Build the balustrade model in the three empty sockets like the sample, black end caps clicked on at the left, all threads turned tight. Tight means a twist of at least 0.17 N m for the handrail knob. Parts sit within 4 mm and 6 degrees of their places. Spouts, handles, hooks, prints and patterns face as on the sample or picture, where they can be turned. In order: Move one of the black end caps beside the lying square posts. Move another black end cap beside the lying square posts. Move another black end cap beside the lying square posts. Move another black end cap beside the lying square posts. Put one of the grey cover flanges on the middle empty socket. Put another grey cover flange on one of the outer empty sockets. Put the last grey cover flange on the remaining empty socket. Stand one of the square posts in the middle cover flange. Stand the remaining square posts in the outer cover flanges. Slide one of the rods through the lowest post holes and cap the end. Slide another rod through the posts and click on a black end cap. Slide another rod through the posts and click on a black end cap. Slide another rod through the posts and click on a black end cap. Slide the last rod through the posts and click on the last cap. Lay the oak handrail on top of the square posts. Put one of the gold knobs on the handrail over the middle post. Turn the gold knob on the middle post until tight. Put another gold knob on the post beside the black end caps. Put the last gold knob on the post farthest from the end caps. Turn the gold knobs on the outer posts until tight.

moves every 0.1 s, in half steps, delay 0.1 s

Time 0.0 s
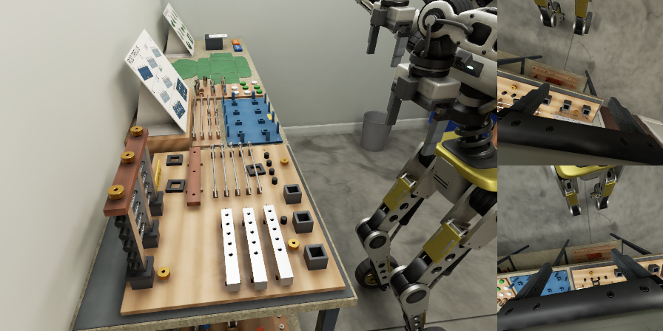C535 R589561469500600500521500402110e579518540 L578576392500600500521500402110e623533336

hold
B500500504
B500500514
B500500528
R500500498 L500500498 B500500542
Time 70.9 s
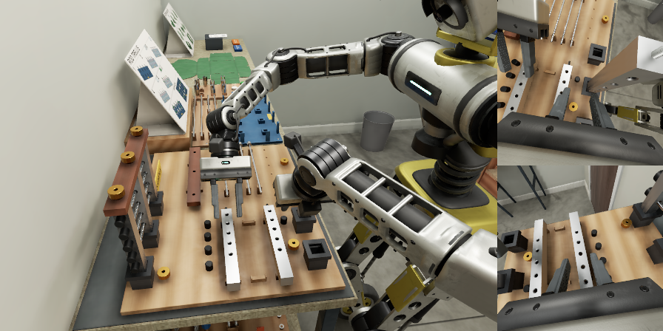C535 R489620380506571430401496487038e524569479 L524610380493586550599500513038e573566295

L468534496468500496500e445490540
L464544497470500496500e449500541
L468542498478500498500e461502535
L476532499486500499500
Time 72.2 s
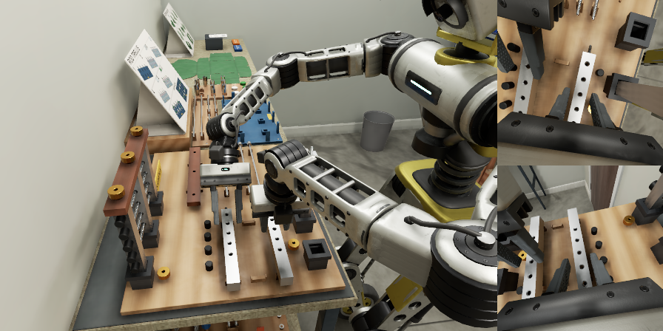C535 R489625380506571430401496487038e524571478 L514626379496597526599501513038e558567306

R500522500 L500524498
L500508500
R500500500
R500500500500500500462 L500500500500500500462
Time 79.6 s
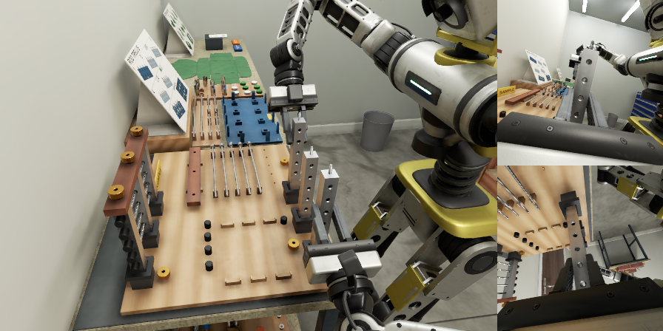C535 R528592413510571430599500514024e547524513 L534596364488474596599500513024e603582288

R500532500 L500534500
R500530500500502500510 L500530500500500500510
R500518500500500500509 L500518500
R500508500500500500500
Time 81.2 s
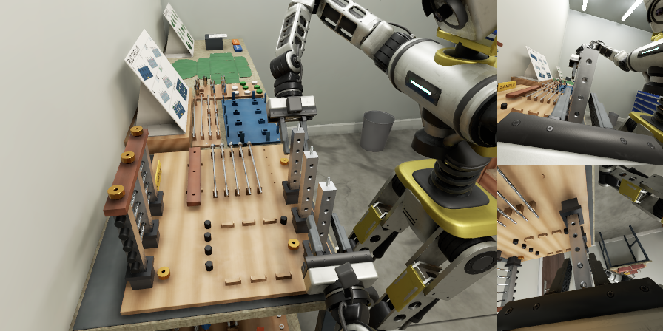C535 R528598413509571430599500513033e545527512 L535603364488474596599500513034e602585290

R491488545498490510500e529540550 L486514457484500497500
R490496541497484516485e524544543 L473516460474500497496
R487504534498478522500e520540534 L463520468468500496500
R488506530497474526500 L460520476464500495500
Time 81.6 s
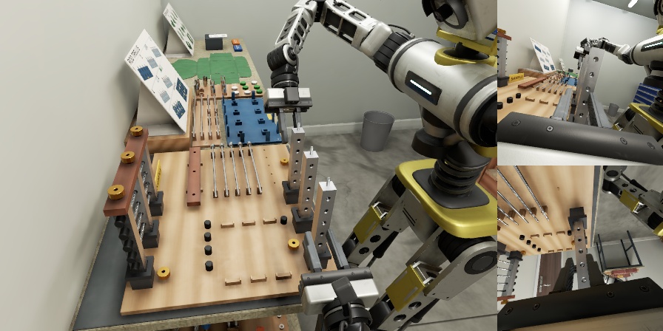C535 R526596422509571430597509522018e550535522 L531606355487487598599500513030e602582289

R488510528497472528500 L457518480462500497500
R489510524497472528500 L455518479462500497500
R489512524497472526500 L457520481462500495500
R488512522497472526500 L457518481462500495500
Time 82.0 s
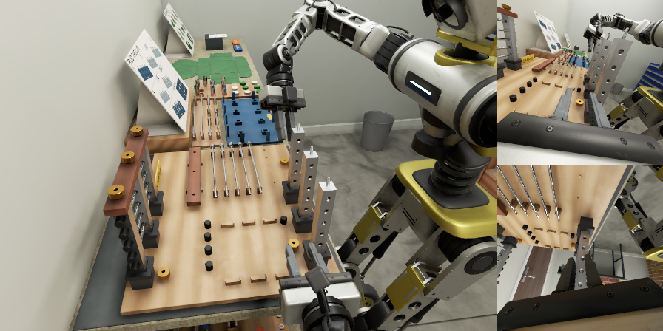C535 R524598428509571430587529540018e553541527 L522610350488515598599500513030e598580288

R487512524497472528500 L458518486462500497500
R487512524497472528500 L460518488462500497500e464482505
R489512524497474528500 L459518492462498495500
R490512522497474528500 L458516496462498495500
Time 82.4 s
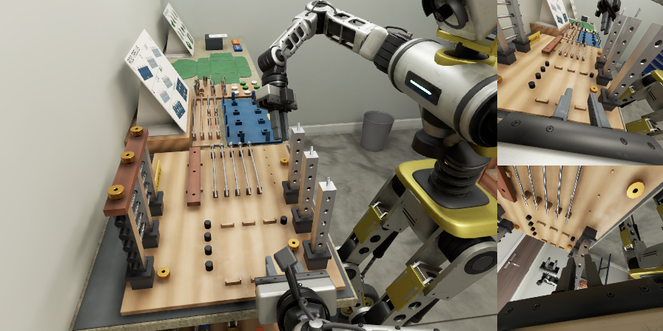C535 R521601433509571430569546556018e555545529 L513614347489542590599500512030e590577290

R490512522497472528500 L459516500462500497500
R487510524497472528500 L461514503460500496500
R489510524497472526500 L462516509460500496500
R489512524497472526500 L461514511462500497500
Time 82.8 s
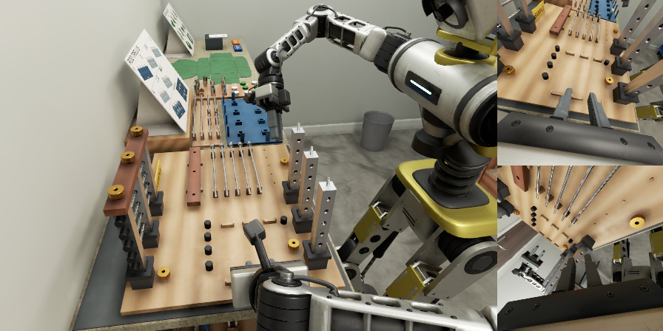C535 R519603438509571430546559566018e557549531 L504617347490566575599500513030e581574292

R488512522497472528500 L460514515462500495500
R488512522497474528500 L462514517462500495500
R489512524497474528500 L464512519462500497500
R489512524497472528500 L462512519462500497500
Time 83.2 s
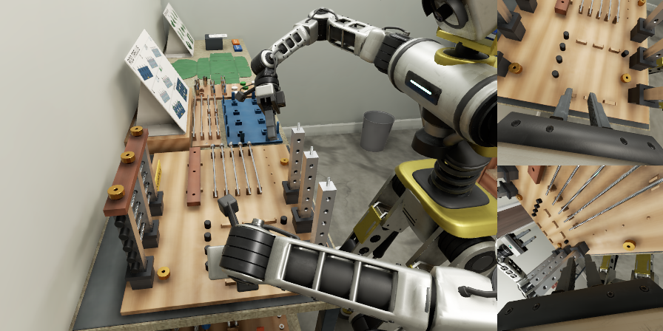C535 R516606443509571430520568571018e559551533 L496620351494584554599499513030e570571298

R490512522497472528500 L461512521462500497500
R488512522497472528500 L461510521462498497500
R487512524497472528500 L464508519462498497500
R489510524497472528500 L464508518462500495500
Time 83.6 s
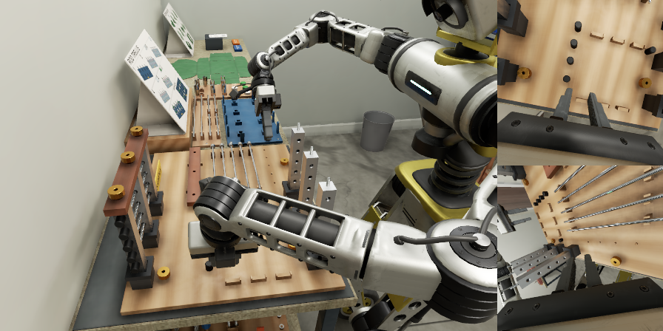C535 R514608448509571430490571570018e561554534 L488622355496596529599500513030e557568308

R489512524497474526500 L466510518466500496500
R489512524497472526500 L468508516470500496500
R488512522497472528500 L477504512476500497500
R488510522497472528500 L486500508484500499500
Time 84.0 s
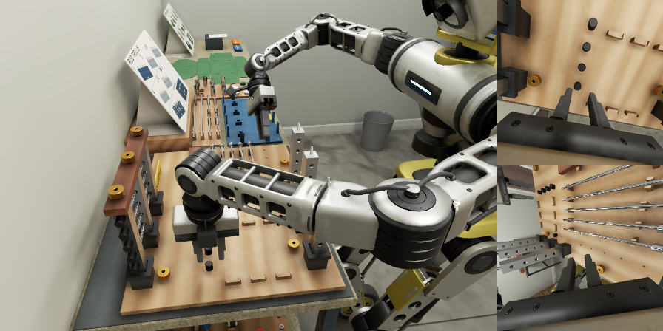C535 R511611453510571430463568563018e562555534 L481624358500600505599499513030e546564322

R490510522497474528500
R489510524497474528500 L498502500
R489512524497472528500e502500500
R487512524497472528500
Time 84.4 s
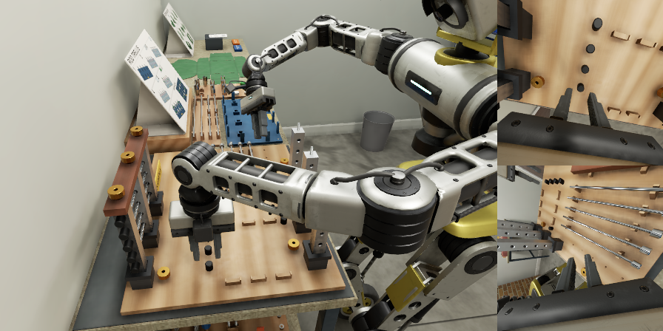C535 R509613458509571430438559552018e562557535 L480624359500600500599500514030e544563326

R490514522499472528500
R490512522499472528500
R489510524497472526500
R489512524497472526500
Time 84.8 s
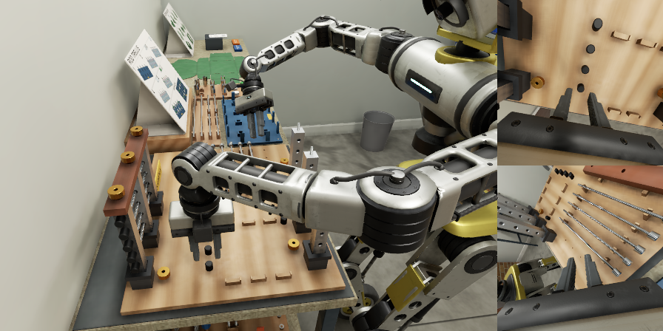C535 R506616463509571430418545535018e562557535 L480624359500600500599500513030e544563326

R488512522497472528500
R488512522497472528500
R489512524497474528500
R489512524497474528500
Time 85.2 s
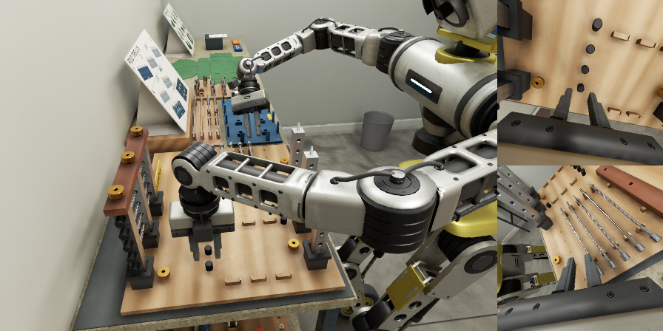C535 R504618468509571430406529516018e562559534 L480624359500600501599500513030e544563326

R489512524497472528500
R490512522497472526500
R488510520497476524500
R491508517498480520500
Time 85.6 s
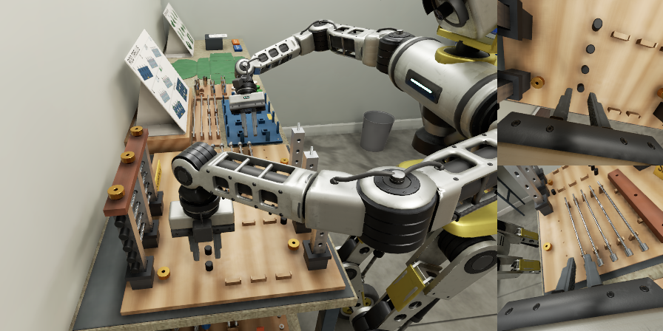C535 R501621473509571430401510496018e561560534 L480624359500600501599500513030e544563326

R494506511499486514500
R497504506498492508500
hold
hold
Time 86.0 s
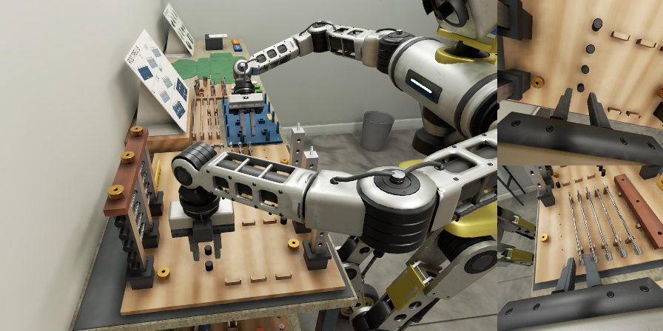C535 R500622475509571430401500487018e561561534 L480624359500600501599500513030e544563326

R500498500
hold
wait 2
R502518500 L500518500
R502536500 L502536502498502500500
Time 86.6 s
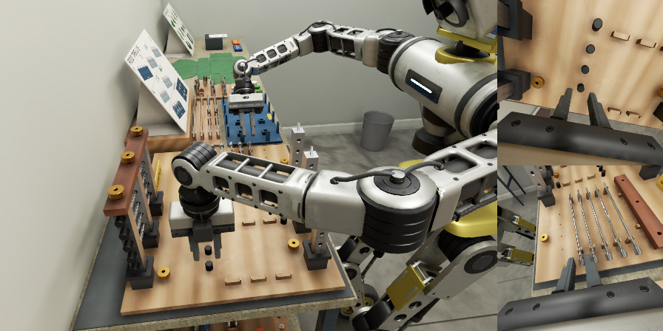C535 R500622475509571430401500487018e561561534 L480624359500600501599500513030e544563326

R500544500 L502546502
R500540500e487506493 L500538500
R500524500 L500524498
L500508500
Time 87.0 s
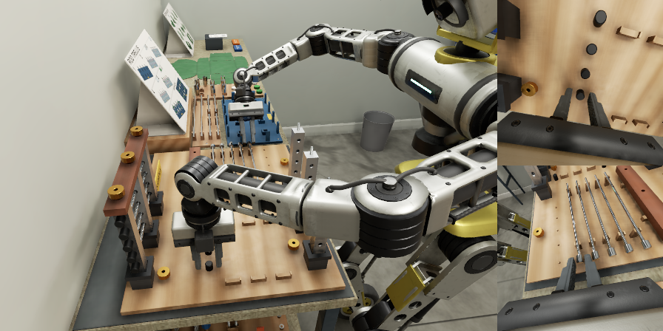C535 R500630475509571430401501487018e559563533 L480632359500600500599500512030e544567328

hold
R502500502500500500482 L500500500500500500470
hold
R500500500
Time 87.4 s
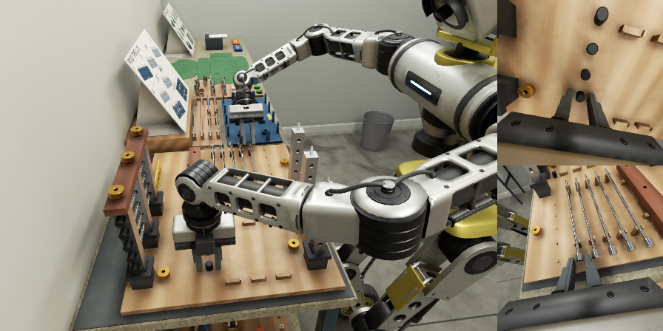C535 R500631475509571430401500487012e559563532 L480633359500600500599500512015e544568328

hold
R500498500 L502496500
R500482500 L502480500502500500500
R506464501 L504462499504500501500
R525452507 L517454497514500503500
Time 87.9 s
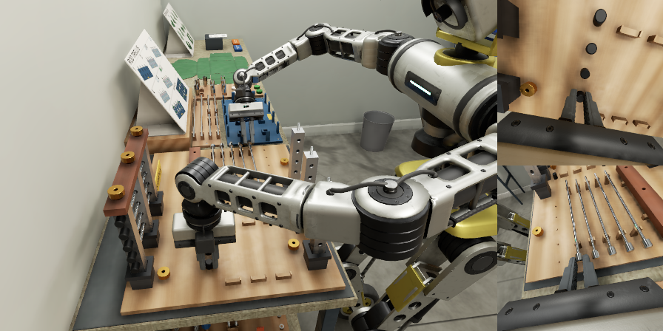C535 R500628475509571430401501487012e559563533 L480631359500600501599500513014e544567327

R546450515 L532460494526500503500e533488437
R567464521 L541474490534500504500e545500425
R577482523 L545488490536500503500e555510425
R565496521 L547498491538500503500
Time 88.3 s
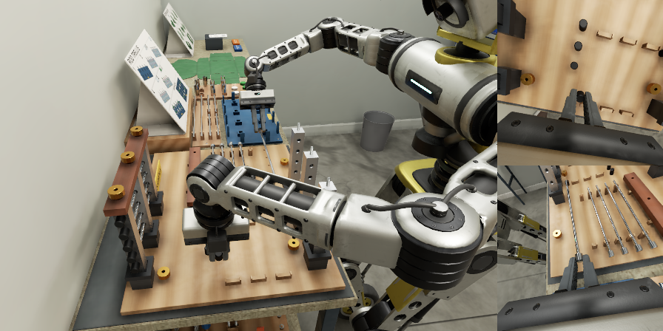C535 R511620479509571430401500488012e569559538 L487624358497598519599501513014e551565315

R544496513 L546496493540500504500
R523498507500498500500 L547498491540500504500
L545498488538500503500
R500500500 L545498488538500503500
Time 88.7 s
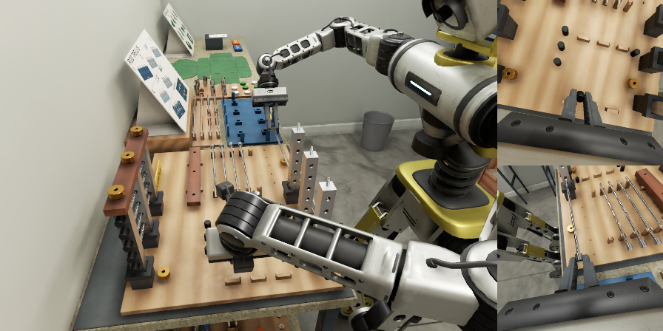C535 R519619481509571430401500487012e580560541 L497623356494589546599500513014e564569302

L547496491540500504500
L547496489540500506500
L545496488538500505500
L547494491538500503500
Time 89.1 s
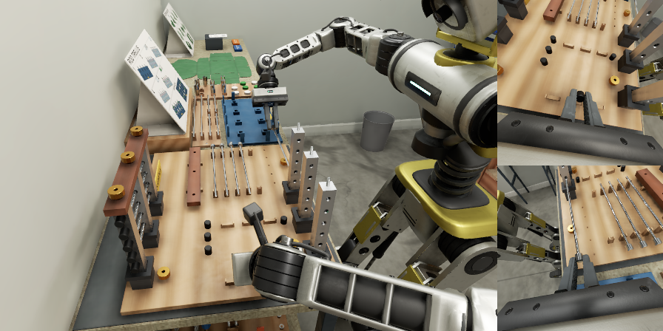C535 R519619481509571430401500487012e580560541 L507622353490572569599501513014e578574293

L548494493538500503500
L548494495540500506500
L548492495540502504500
L547492497538502503500
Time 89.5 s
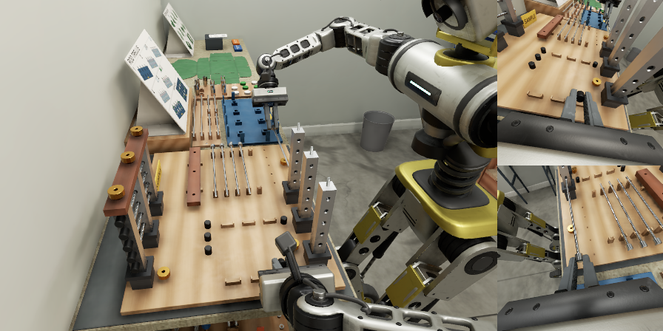C535 R519619481509571430401500487012e580560541 L517621352488549586599501513014e590577289

L549492499538500503500
L550490504540500506500
L548490503540500506500
L546492505536502503500
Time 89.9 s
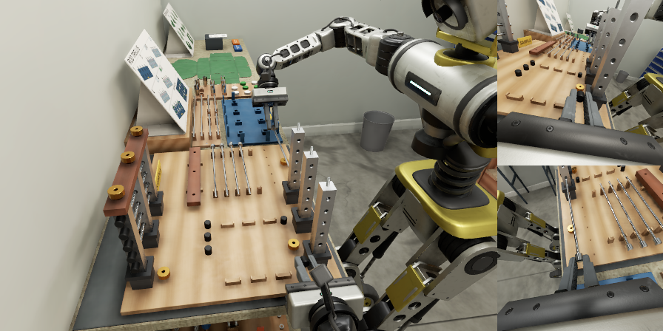C535 R519619481509571430401500487012e580560541 L527619352487523596599501513014e599578288

L542492506532500504500
L532494504524500503500
L520496502516500501500
L508498502
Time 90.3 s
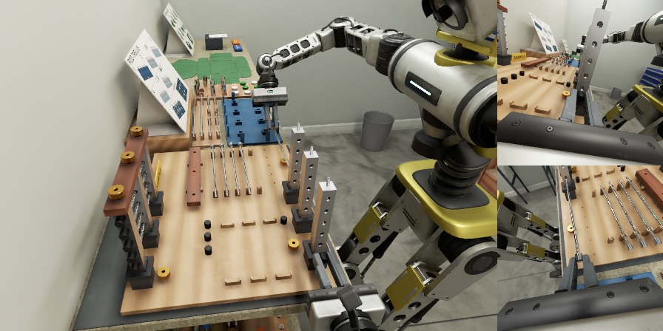C535 R519619481509571430401500487012e580560541 L535617353487502599599500513014e604580288

hold
hold
hold
R500498490
R501498482
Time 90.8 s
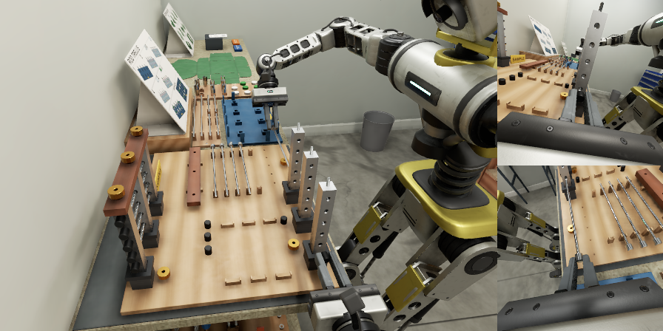C535 R519619481509571430401500487012e580560541 L536617353487500599599500513014e604581288

R503498476
R502500478
R503500486
hold
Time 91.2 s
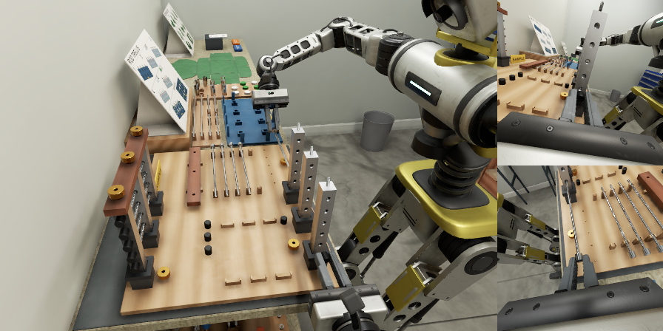C535 R520619477509571430401500487012e579560541 L536617353487500599599500513014e604581288

hold
hold
R501500482
R503500462
R507500440
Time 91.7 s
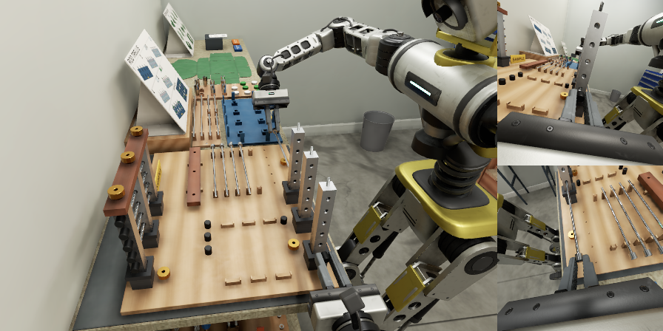C535 R520619475509571430401500487012e579560541 L536617353487500599599500513014e604581288

R510500429
R509500422
R509498422e460496488
R509498422
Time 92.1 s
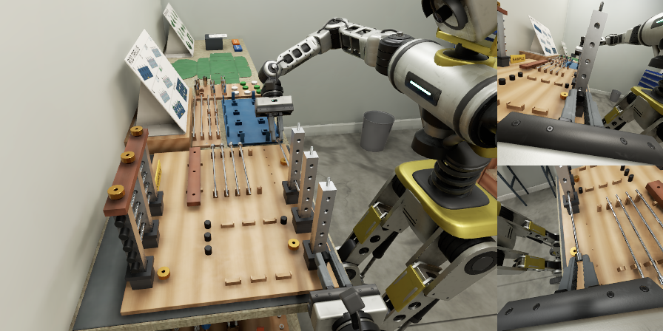C535 R522619461509571430401500487012e573560539 L536617353487500599599500513014e604581288

R509498422
R511500423
R509500422
R509500422
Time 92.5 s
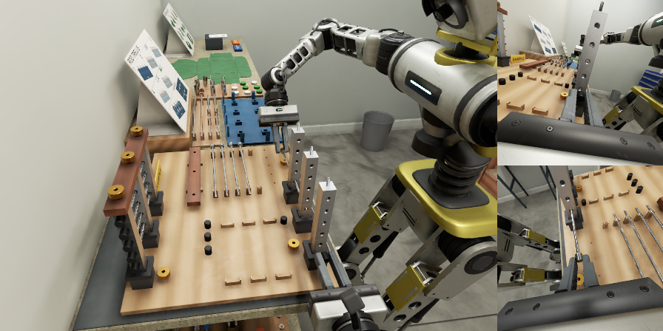C535 R524619444509571430401500487012e564560535 L536617353487500599599500513014e604580288

R508500424
R510498429
R508498436e450490464
R507498452e463490470 L500500508
